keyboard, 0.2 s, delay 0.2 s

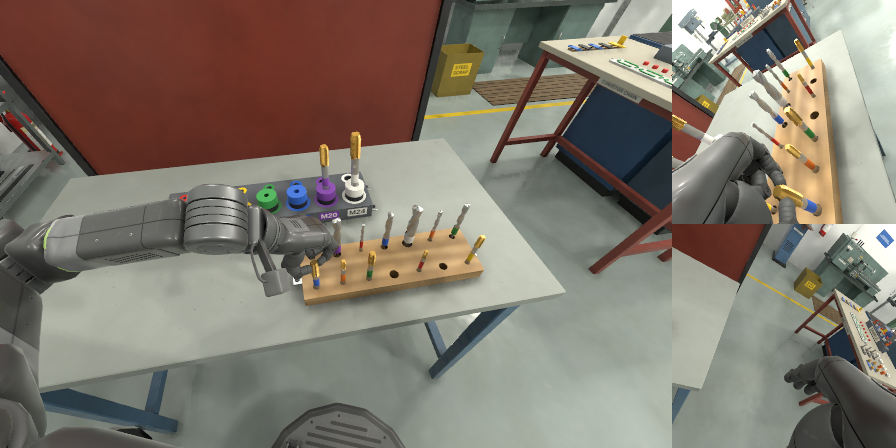R 556 174 137, 0 100 0, 18 0 98, 96, tips 15 -12 123, 21 106 124, 4 106 125, -13 107 122, -28 104 102. L -43 434 276, 4 100 3, -80 5 -59, 3, tips 18 -33 106, 18 -58 108, 6 -44 72, -10 -40 63, -21 -39 57. Base. Head 11 46. Camera 528, -1 75 66, 100 1 0

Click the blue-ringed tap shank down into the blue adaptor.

L> a2 r26 w1 x3 middle 0 0 -2 ring 0 0 -3
